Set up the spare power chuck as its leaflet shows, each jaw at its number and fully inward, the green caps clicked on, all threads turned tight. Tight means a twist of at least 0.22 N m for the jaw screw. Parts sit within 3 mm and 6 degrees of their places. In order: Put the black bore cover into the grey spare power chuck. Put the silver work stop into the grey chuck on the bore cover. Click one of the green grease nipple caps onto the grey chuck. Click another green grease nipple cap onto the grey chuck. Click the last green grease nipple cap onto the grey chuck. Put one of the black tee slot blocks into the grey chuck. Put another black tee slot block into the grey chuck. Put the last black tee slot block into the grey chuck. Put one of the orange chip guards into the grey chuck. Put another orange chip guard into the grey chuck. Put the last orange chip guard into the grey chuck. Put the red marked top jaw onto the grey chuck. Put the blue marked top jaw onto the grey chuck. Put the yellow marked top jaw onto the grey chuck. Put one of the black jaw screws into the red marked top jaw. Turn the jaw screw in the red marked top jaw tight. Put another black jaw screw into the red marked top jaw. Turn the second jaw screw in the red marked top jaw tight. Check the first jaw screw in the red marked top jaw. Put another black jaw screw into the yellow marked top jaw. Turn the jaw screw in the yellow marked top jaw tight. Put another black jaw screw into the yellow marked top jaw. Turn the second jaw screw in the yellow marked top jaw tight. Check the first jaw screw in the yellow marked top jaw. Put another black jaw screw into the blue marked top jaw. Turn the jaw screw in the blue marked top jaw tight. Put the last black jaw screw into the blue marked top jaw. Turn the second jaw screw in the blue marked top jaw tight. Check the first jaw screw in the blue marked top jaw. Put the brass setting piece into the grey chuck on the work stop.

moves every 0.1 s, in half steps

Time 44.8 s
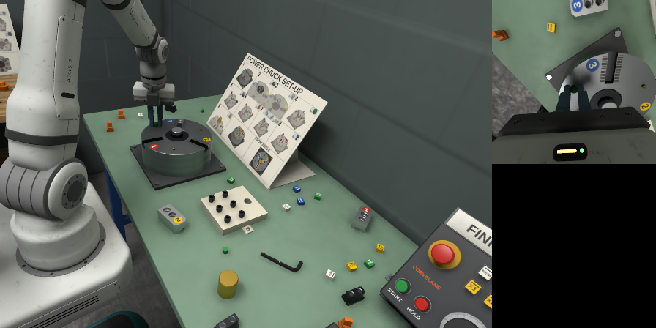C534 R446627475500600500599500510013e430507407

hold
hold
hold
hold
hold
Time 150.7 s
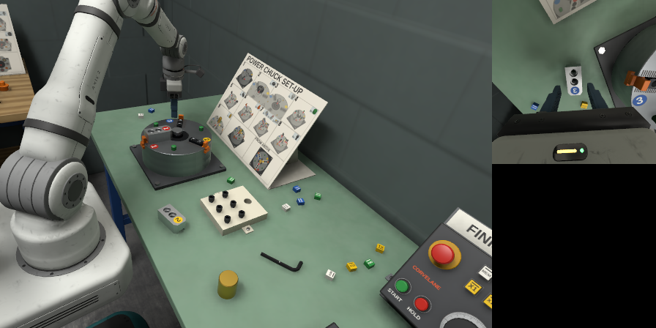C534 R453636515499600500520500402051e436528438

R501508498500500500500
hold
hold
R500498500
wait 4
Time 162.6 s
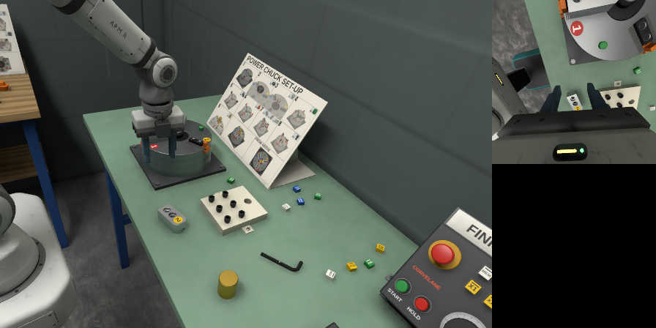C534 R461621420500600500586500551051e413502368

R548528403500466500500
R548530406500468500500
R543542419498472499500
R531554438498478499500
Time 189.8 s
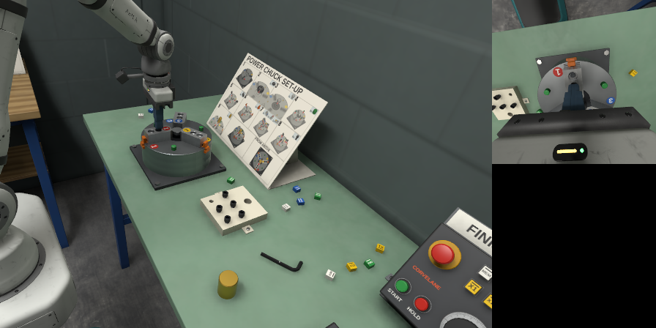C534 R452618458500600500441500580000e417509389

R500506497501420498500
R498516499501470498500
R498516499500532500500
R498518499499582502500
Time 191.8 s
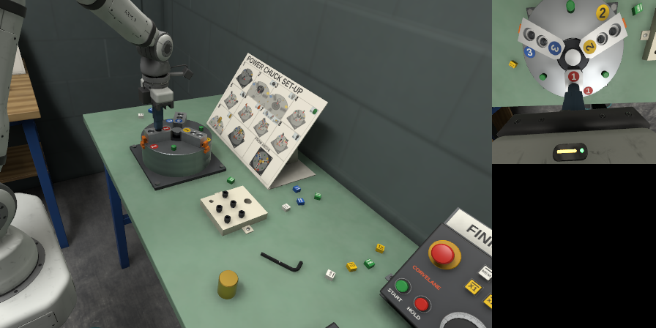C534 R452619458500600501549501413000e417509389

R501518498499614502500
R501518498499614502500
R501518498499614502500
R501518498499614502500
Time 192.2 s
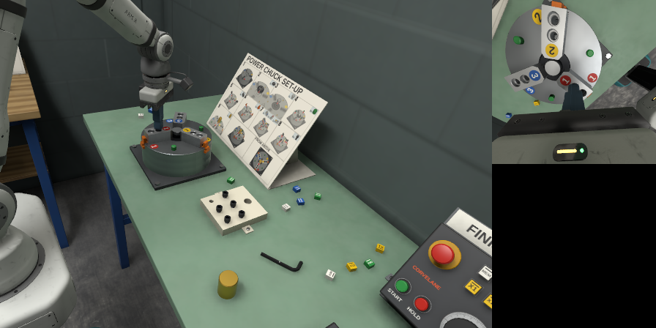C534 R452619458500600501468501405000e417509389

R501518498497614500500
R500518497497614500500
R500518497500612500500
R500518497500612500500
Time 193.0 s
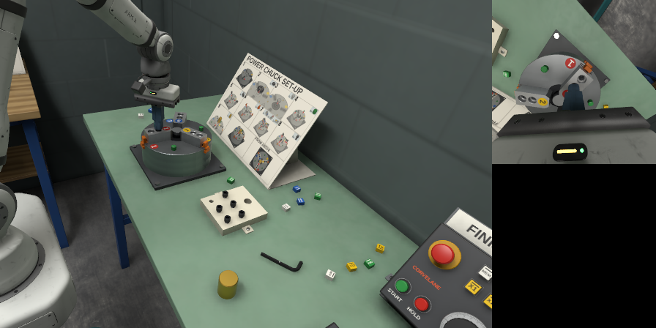C534 R452619458500600501403500523000e417509389

hold
hold
R500508497
R500498497497494500500
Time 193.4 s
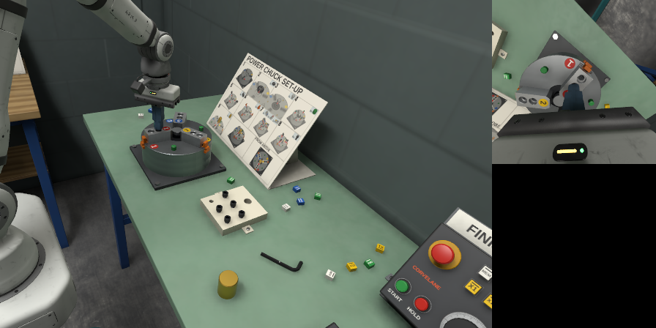C534 R452619458500600500403500523000e417509389

R500496497500456500500
R500498500500414500500
R500500500500394500500
R499500502500390500500
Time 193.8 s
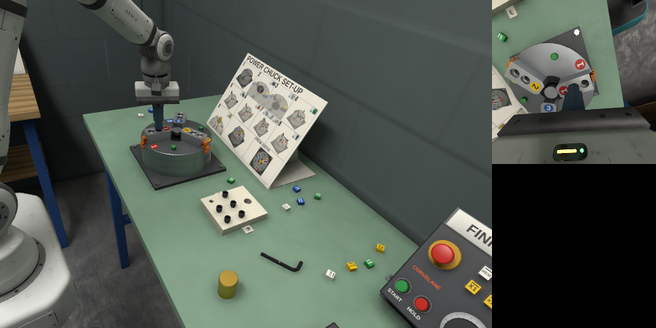C534 R452619458500600500408500461000e417509389

R500498500500388500500
R500500500500388500500
R500502500500390500500
R500500500500390500500
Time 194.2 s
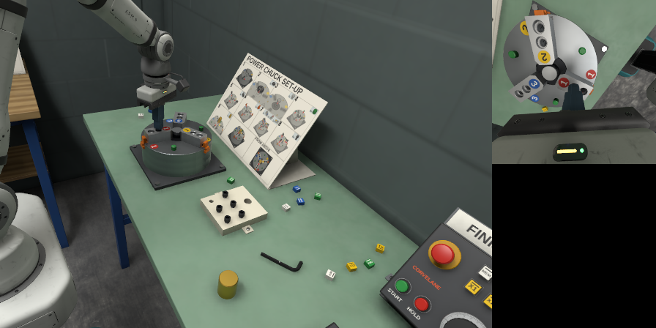C534 R452619458500600500467500406000e417509389

R500498500500388500500
R500500500500388500500
R500500500500390500500
R500500500501390498500
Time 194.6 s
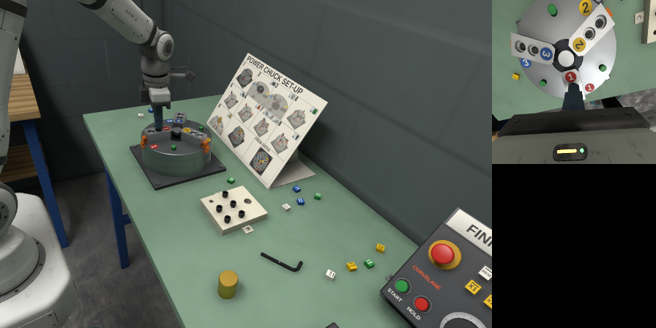C534 R452618458500600500548500412000e417509389

R500500500501390498500
R500500500498390499500
R500500500498388499500
R500500500500388500500
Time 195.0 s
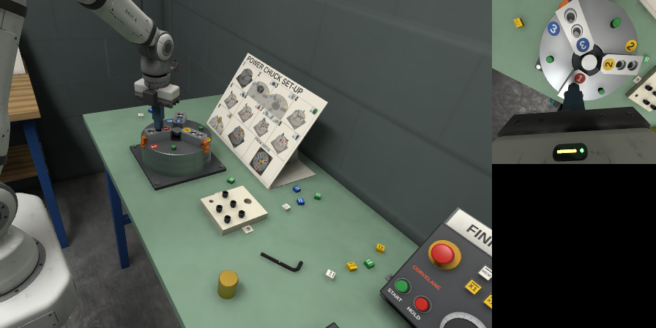C534 R452618458500600500597500477000e417509389

R498500499500390500500
R500500500500390500500
R500500500500388500500
R501500498500388500500
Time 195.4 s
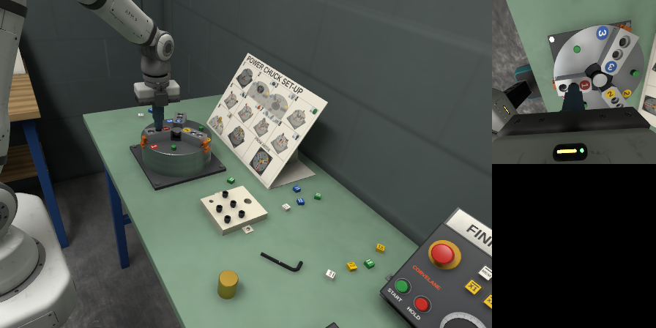C534 R452618458499600500582500557000e417509389

R500500500498390499500
R500500500500390497500
R500500500500390500500
R498500499500390500500
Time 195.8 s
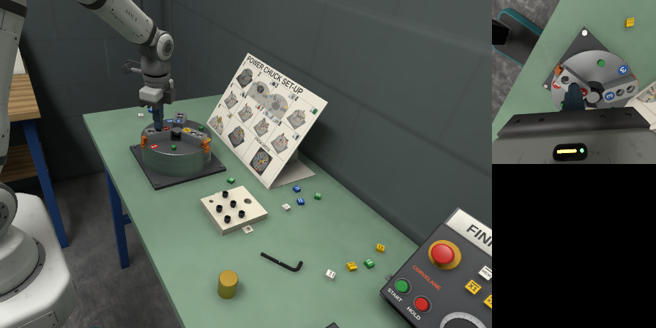C534 R452618458500600500514500599000e417509389

R500500500500388500500
R500500500500388500500
R500500500500390500500
R500502500500398500500
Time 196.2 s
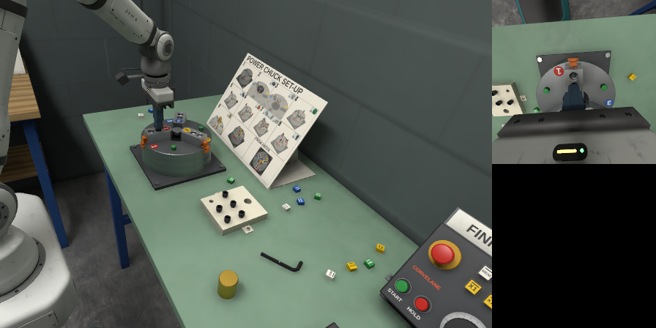C534 R452619458500600500436500577000e417509389

R500508500500436500500
R500516500500484500500
R500516500500542500500
R500516500500588500500
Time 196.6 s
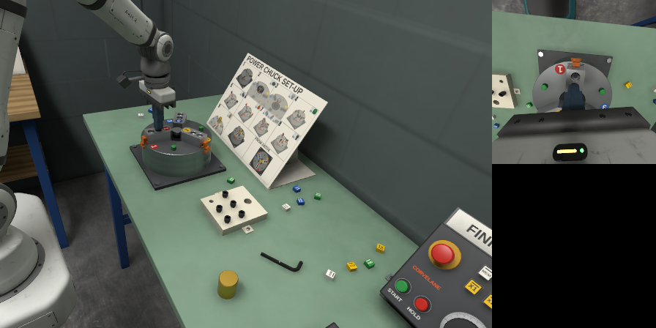C534 R452619458500600500439500579000e417509389

R500516500500608500500
R500516500499614502500
R500516500499614502500
R500516500500614500500
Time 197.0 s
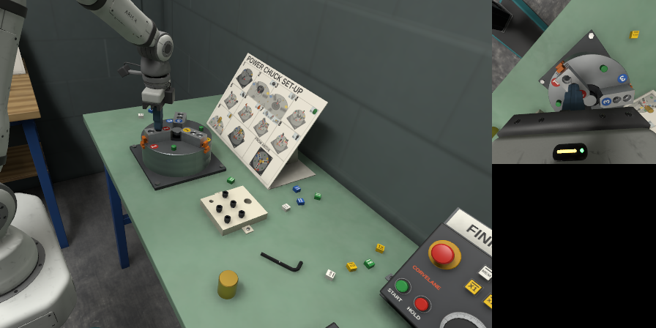C534 R452619458500600500517500599000e417509389

R501516498500614500500
R501516498499614502500
R501516498499614502500
R501516498499614502500
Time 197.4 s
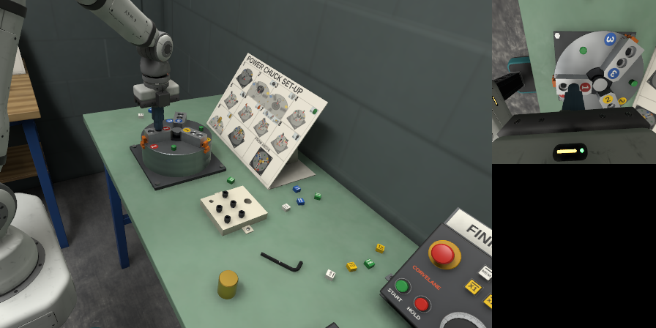C534 R452619458500600500585500553000e417509389

R501516498499614502500
R501516498499614502500
R501516498500614500500
R501516498500612500500
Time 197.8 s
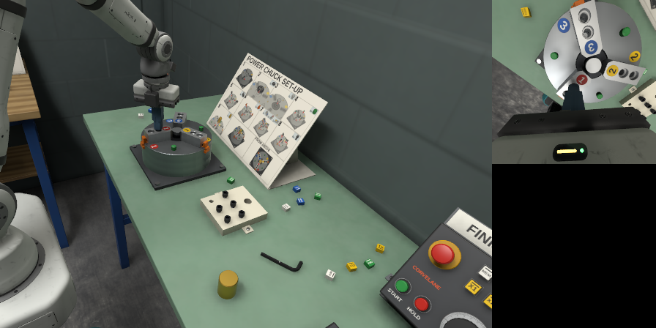C534 R452619458500600501596500473000e417509389

R501516498499612502500
R501516498499614502500
R501516498499614502500
R501516498500614500500
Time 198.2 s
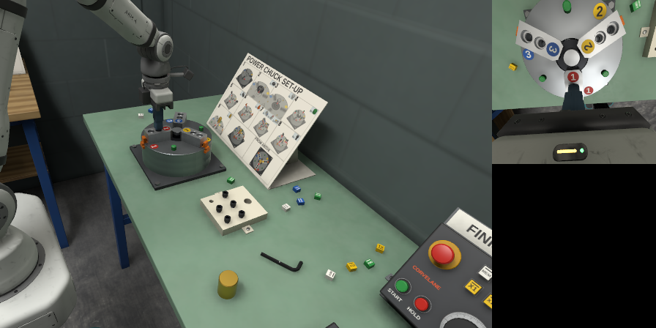C534 R452619458500600500545500411000e417509389

R501516498500614500500
R501516498499614502500
R501516498499614502500
R501516498499614502500
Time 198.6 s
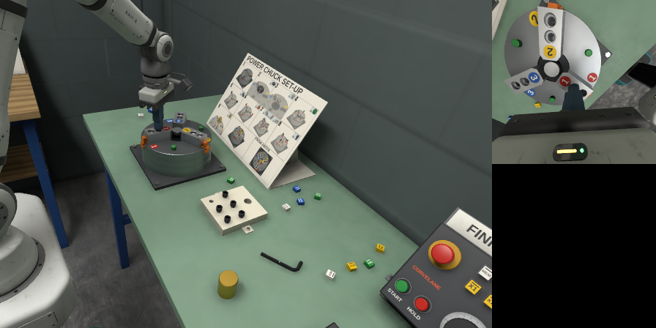C534 R452619458500600500464500407000e417509389

R500516497500614500500
R500516497500614500500
R500516497499612502500
R500516497499612502500
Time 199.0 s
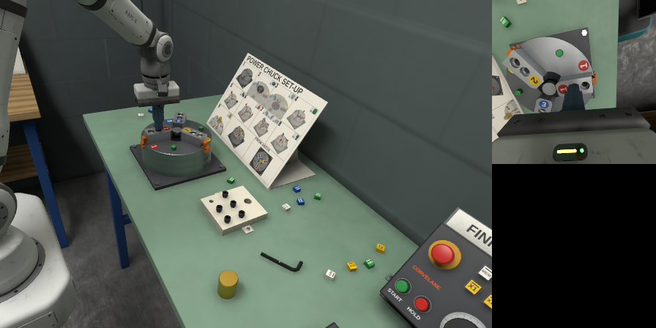C534 R452619458500600500407500464000e417509389

R500516497499614502500
R501516498499606502500
R500516500499568502500
hold
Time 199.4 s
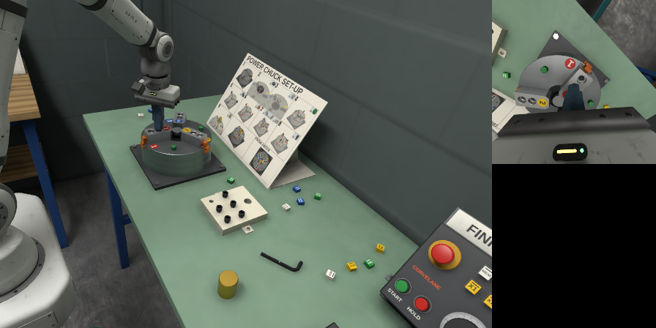C534 R452619458500600500403500523000e417509389

R500516500500506500500
hold
hold
R500506500
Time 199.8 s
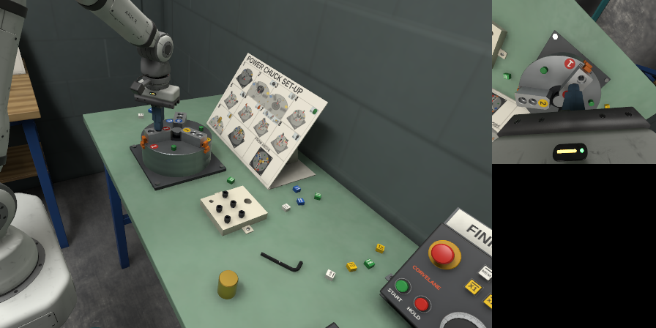C534 R452619458500600500403500524000e417509389

R500498500497494500500
R500496500500456500500
R498496499500414500500
R500498497500394500500
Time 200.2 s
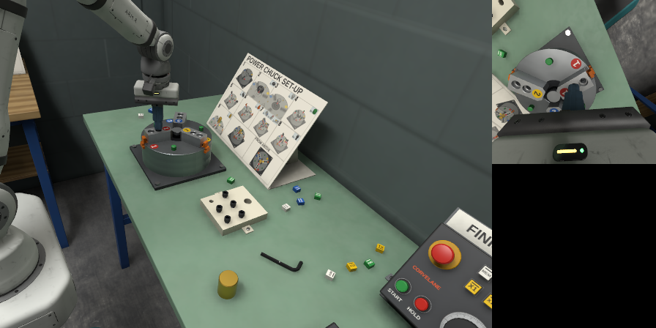C534 R452619458500600500402500481000e417509389

R500500500500390500500
R500500500500388500500
R500500500500388500500
R500500500500390500500
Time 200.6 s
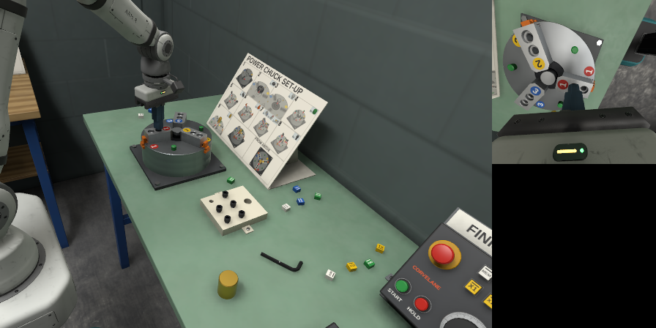C534 R452619458500600500449500414000e417509389

R500500500500390500500
R500500500500390500500
R500500500500388500500
R500500500500388500500
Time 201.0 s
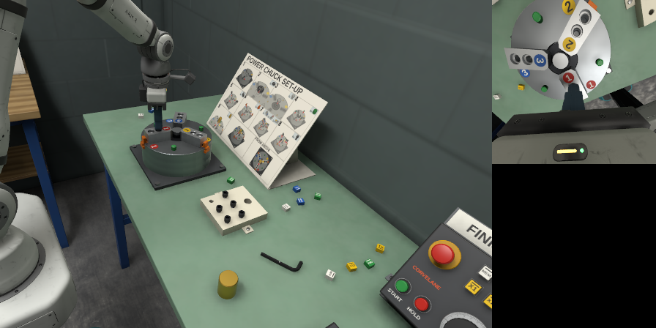C534 R452619458500600500529500404000e417509389

R500500500500390500500
R500500500500390500500
R500500500500390500500
R500500500500388500500
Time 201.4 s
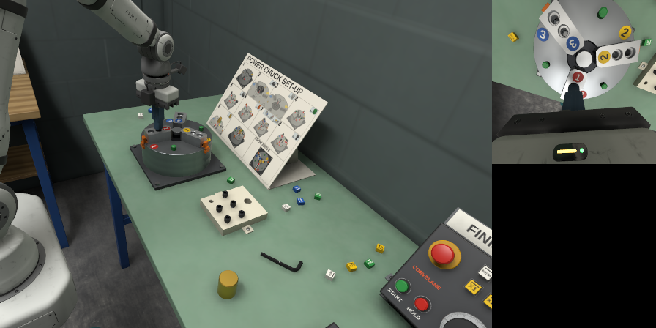C534 R452619458500600500590500457000e417509389

R500500500501388498500
R500500500501390498500
R500500500498390499500
R500500500498390499500
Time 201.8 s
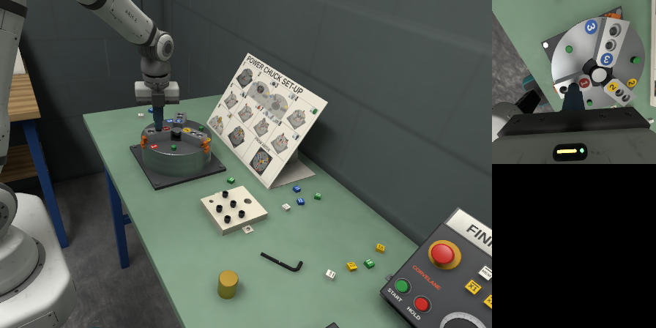C534 R452619458500600500593500538000e417509389

R500500500500388500500
R500500497500388500500
R500500500500390500500
R500500500500390500500
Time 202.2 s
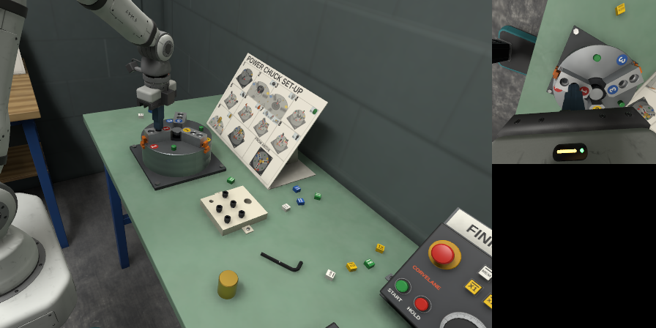C534 R452619458500600500534500594000e417509389

R500500500500390500500
R500500500501388498500
R500500500501388498500
R500498500500390500500
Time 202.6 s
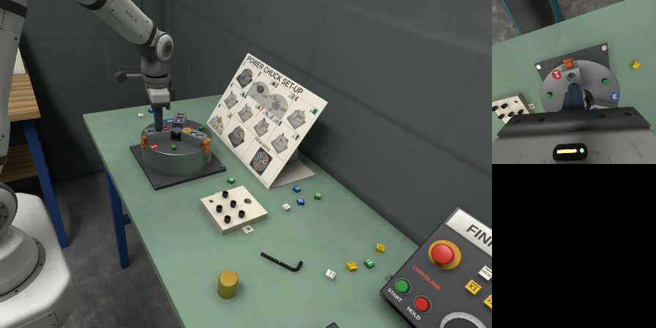C534 R452619458500600500453500588000e417509389

R500500500500398500500
R500510500500436500500
R500518500500484500500
R500516500500542500500
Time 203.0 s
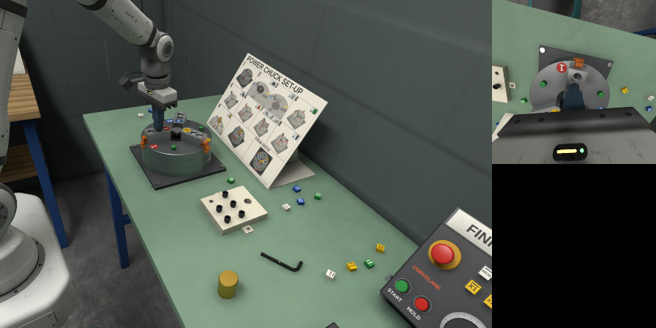C534 R452619458500600501427500568000e417509389

R500516500499588502500
R500516500499608502500
R500516500500614500500
R500516500500614500500
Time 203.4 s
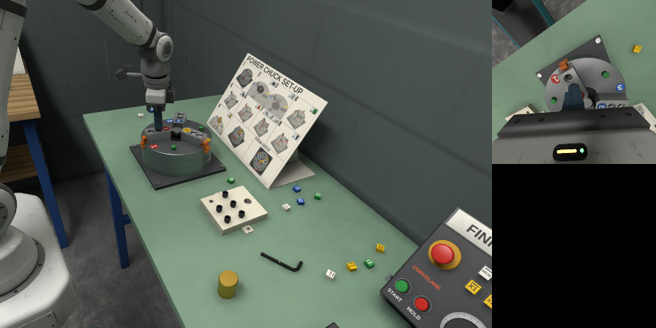C534 R452619458500600501496499600000e417509389

R500516500499614502500
R500516500499614502500
R500516500499614502500
R501516498499614502500
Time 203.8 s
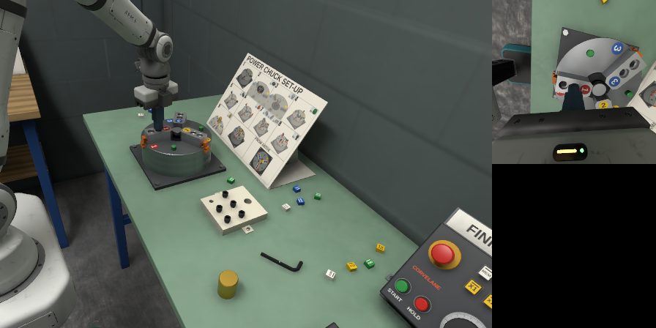C534 R452619458500600500572500570000e417509389

R501516498499614502500
R501516498500614500500
R501516498500612500500
R501516498499612502500
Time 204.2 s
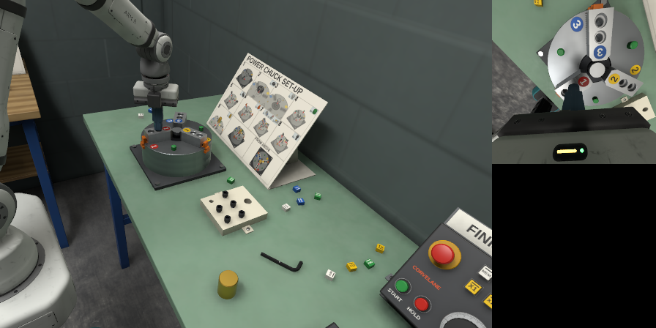C534 R452619458501600501600500494000e417509389

R501516498499614502500
R501516498499614502500
R501516498499614502500
R501516498499614502500
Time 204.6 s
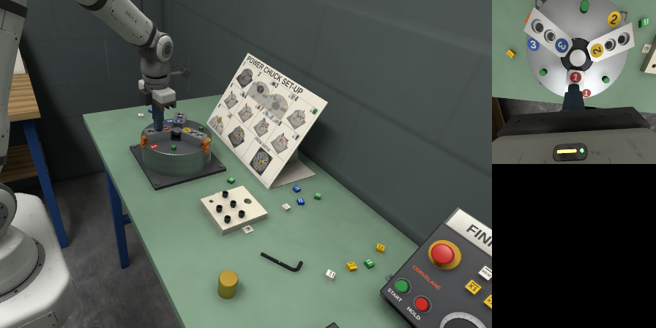C534 R452619458500600500562500422000e417509390

R501516498500614500500
R501516498500614500500
R501516498499614502500
R501516498499614502500
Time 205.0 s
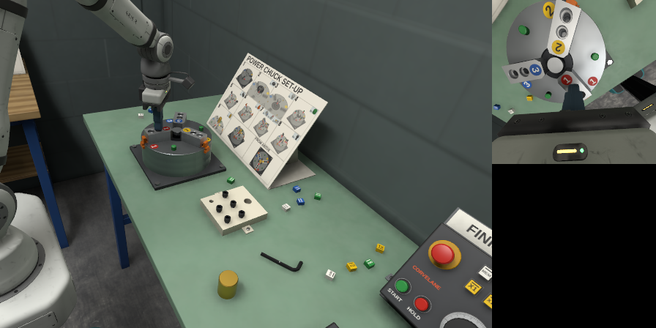C534 R452619458500600500484500401000e417509390

R500516497500612500500
R500516497500612500500
R500516497499614502500
R500516497499614502500
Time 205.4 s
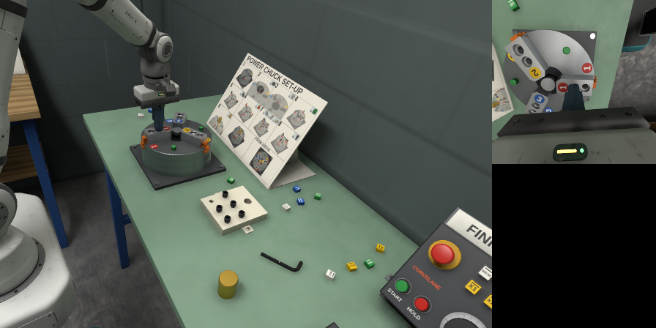C534 R452619458500600501416501445000e417509389

R500516497499614502500
R500516497499614502500
R500516497499606502500
R498516499499568502500
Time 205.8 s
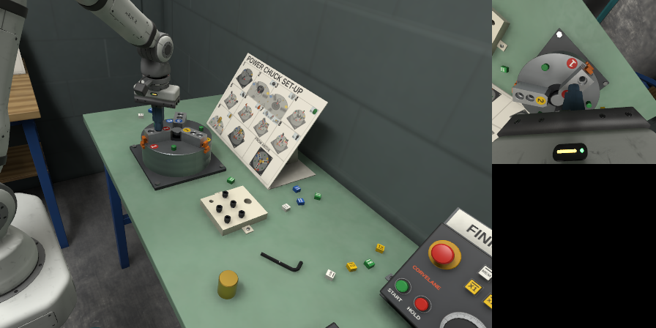C534 R452619458500600500402500519000e417509390

hold
hold
hold
R500506500
R500498500500494500521
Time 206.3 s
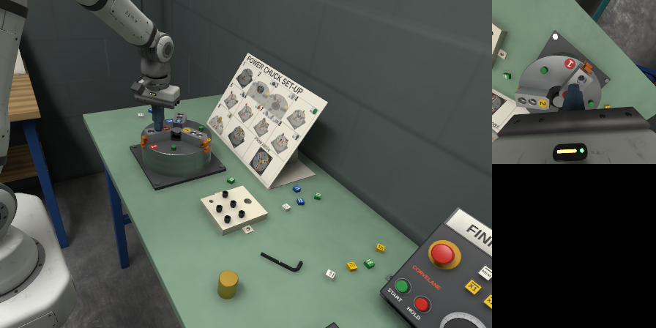C534 R452619458500600500403500523000e417509390

R500496500500456500500
R501498498500416500500
R500500500500396500500
R500500500500392500500
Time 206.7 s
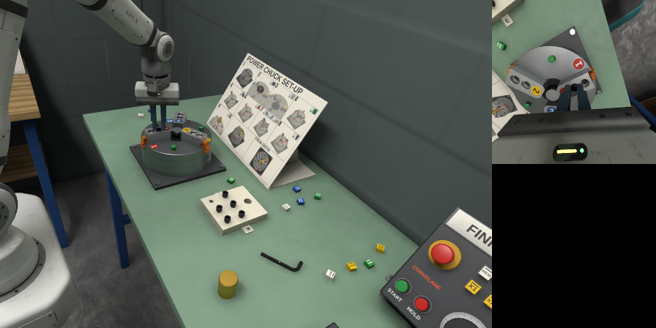C534 R452619458500600500404500471016e417509389

R500500500500390500500
R500500500500390500500
R500500500500392500500
R500500500500392500500
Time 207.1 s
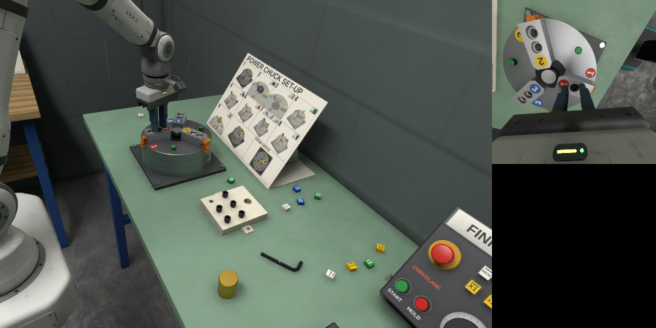C534 R452619458500600500456500410021e417509389

R500500500500390500500
R500500500500390500500
R500500500501392498500
R500500500501392498500
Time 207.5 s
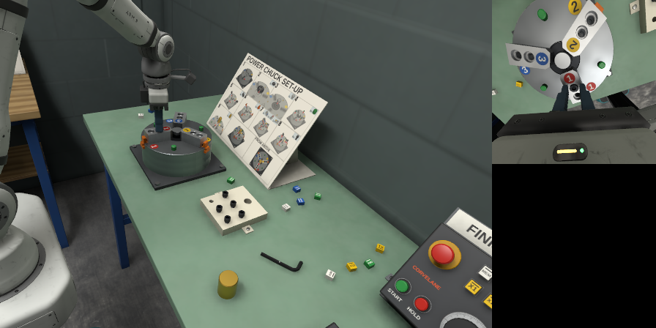C534 R452619458500600500535500406021e417509389

R500500500498390499500
R500500500498390499500
R500500500500390500500
R500500497500392500500
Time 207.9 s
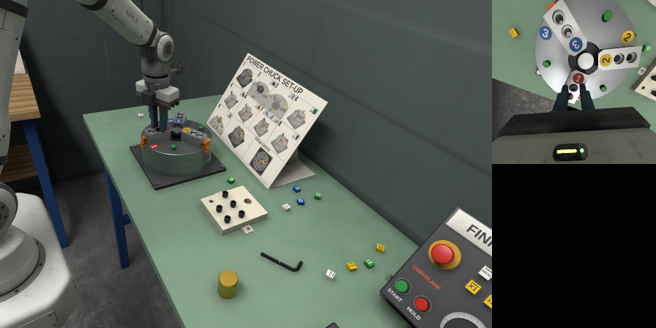C534 R452619458500600500593500463021e417509389

R500500500500392500500
R500500500500398500500
R500504500498436499500
R500508500
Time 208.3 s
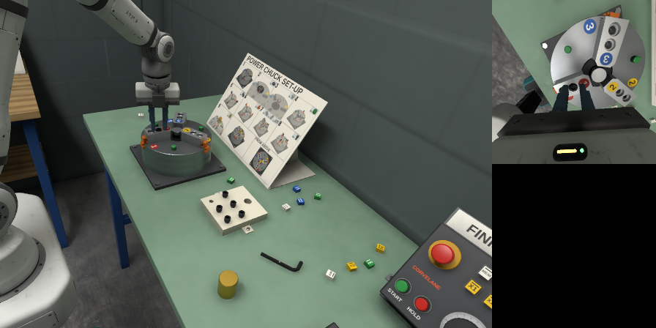C534 R452619458500600500596500529021e417509389

R500506500500496500500
hold
hold
hold
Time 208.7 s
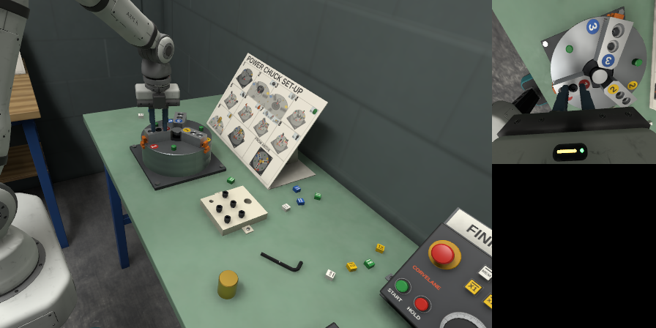C534 R452620458500600500595500531021e418509390

hold
R500502500500500500479
hold
hold
hold
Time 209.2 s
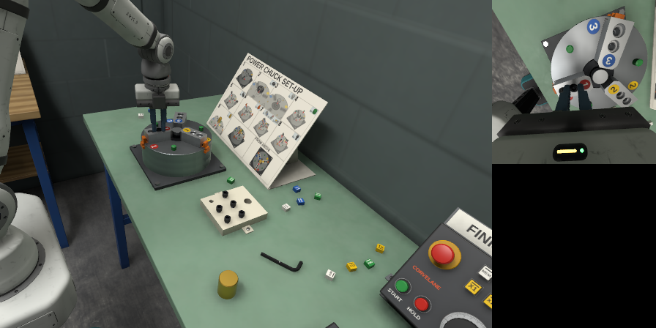C534 R452620458500600500595500531014e418509390

R502502501500508500500
R502502501501540498500
R502500501501574498500
R502500501500590500500
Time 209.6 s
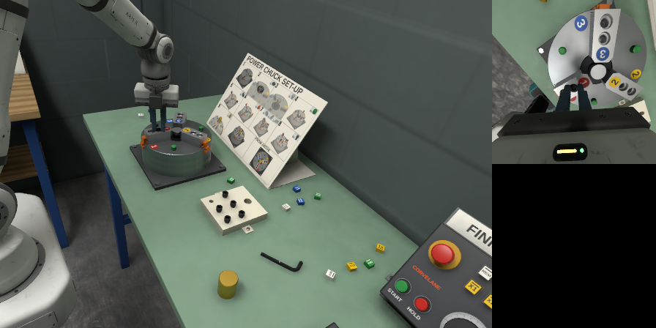C534 R452620458500600500600500503013e418509390

R502500501500592500500
R502500501501594498500
R502500501501594498500
R502500501500594500500
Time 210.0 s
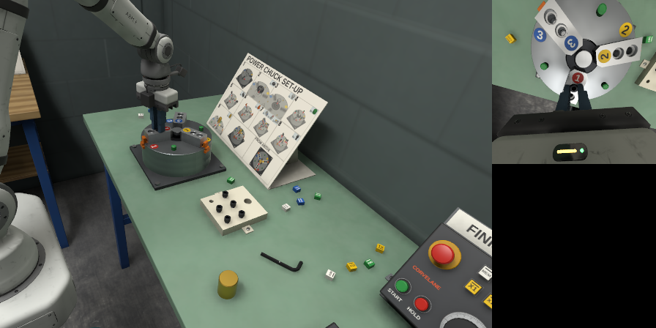C534 R452620458500600500579500438013e417509390

R502500501500590500500
R503500500501570498500
R503500500501550498500
R503500500500540500500
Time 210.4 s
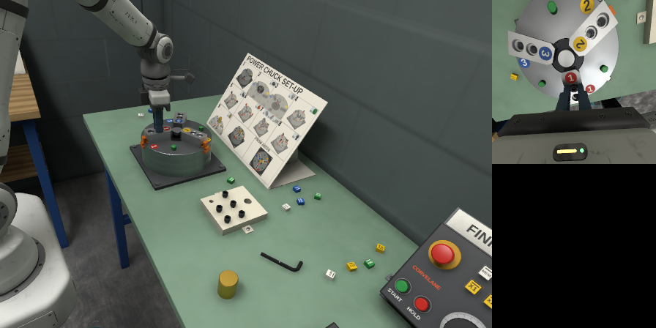C534 R452620458500600500536500407013e417509390

R503502500500538500500
R503502500500538500500
R503502500501538498500
R503502500501538498500
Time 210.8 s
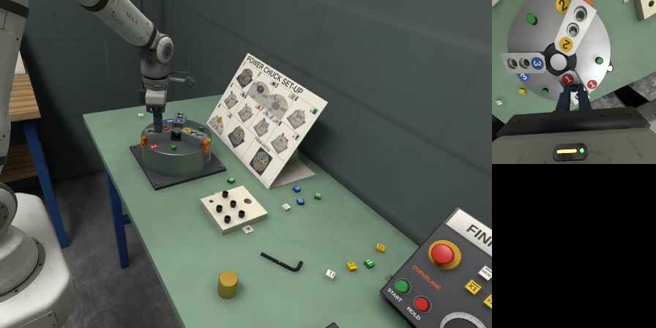C534 R452620458500600500508500400013e417509390

R503500500500538500500
R503500500500528500500
R503500500501518498500
R503500500501514498500
